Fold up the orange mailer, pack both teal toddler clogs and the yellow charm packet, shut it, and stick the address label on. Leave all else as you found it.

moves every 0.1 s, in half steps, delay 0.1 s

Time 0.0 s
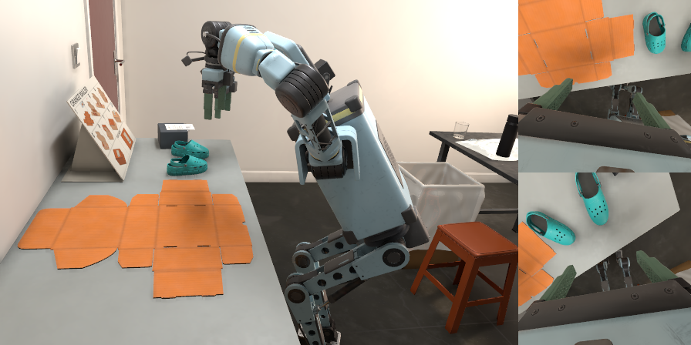C523 R476601622500600500521500598110e521566681 L476580541500600500523500597110e530547490

hold
R500496500 L500496500
R500488500e494504500 L501488499e504486502
R501476499e490500498 L503476500e507474502
R501466499e493488498 L501466501e506464503
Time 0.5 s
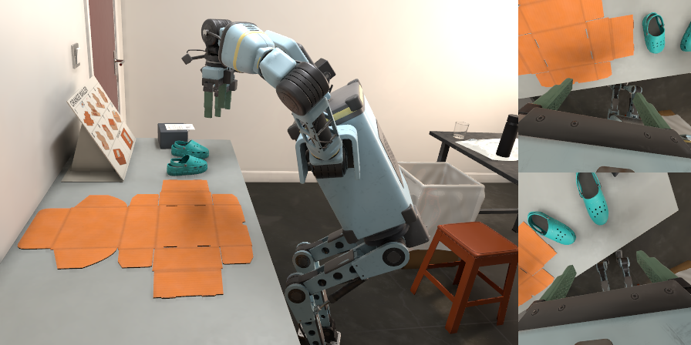C523 R476598621499600500521500598110e520566681 L476577540500600500522500597110e531544491

R503456500e496480496 L500458500e507458505
R500448500501500501500e498474491 L500448500e507454507
R500448500e500468492 L501446499501500501500e507454507
R500454500e502468493 L501454499e507456505
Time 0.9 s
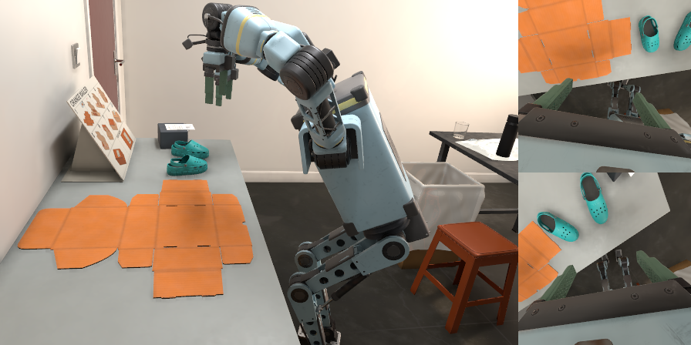C523 R476587622499600500521500598110e520560679 L476566540500600500523500597110e532534492

R500458500e502468496 L500460500e504458504
R500460500e502466496 L500460500e504458504
R500458500e503466494 L500458500e504458504
R500460500e504466496 L500460500e504458504
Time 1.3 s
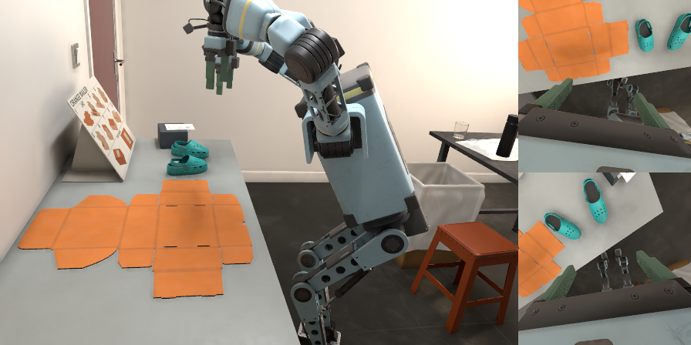C523 R476577621499600500521500598110e520552677 L476556540499600500523500597110e533525493

R500460500e504464496 L500460500499500501500e506458503
R500458500e504464496 L500458500e506458503
R501456499e506462495 L503456500e506456503
R501460499e507462496 L503460500e506456503
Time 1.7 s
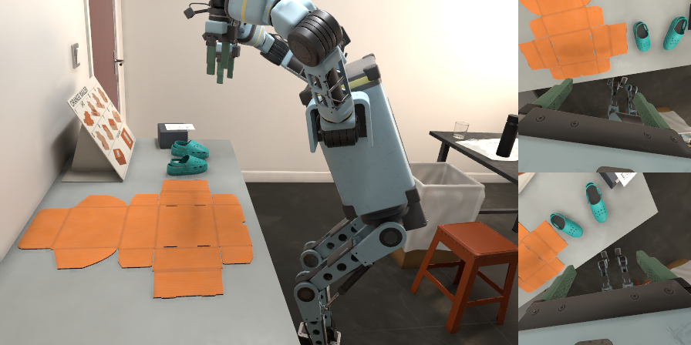C523 R476568621499600500521500598110e521544676 L477547540499600500523500597110e534515494

R500460500e507462496 L500462500e506456503
R500462500e507462496 L500460500e506454503
R500458500e510460493 L500458500e507452505
R500460500e512460492 L500460500e507454505
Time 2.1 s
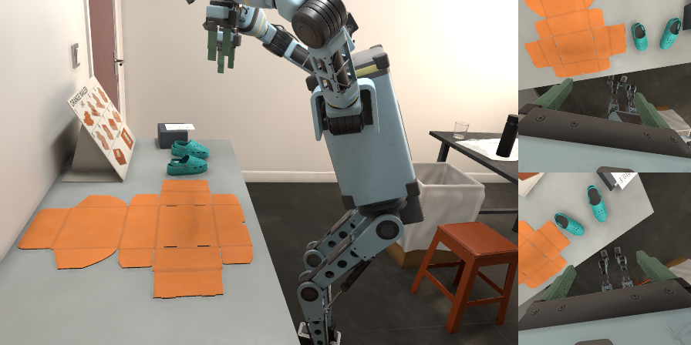C523 R476558621499600500521500598110e523535675 L477537540499600500523501597110e536505495

R500466500e510464493 L497466500e504456504
R497478500e510470493 L496476501e503458503
R496490501e507482496 L496488501500500497500e500470503
R496504501499500499500 L496502501
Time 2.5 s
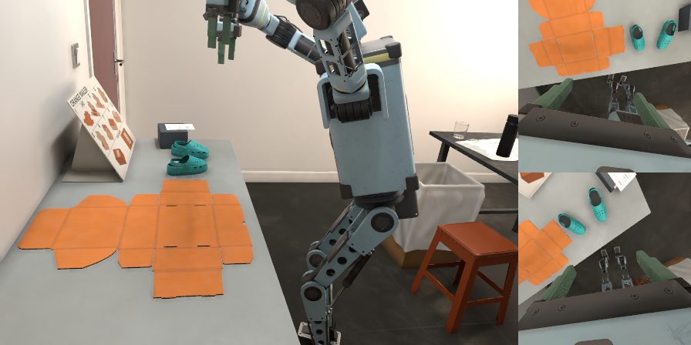C523 R476553621499600500521500598110e525528673 L476532540500600500523500597110e536496496

L496506501
hold
hold
R503496500
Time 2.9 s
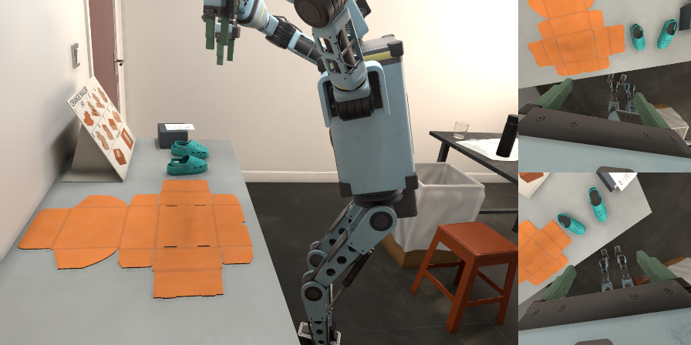C523 R476554622500600500521501598110e525529673 L476533541500600500523500597110e536496496

R500498500
B500502501
B500505503
B500508505
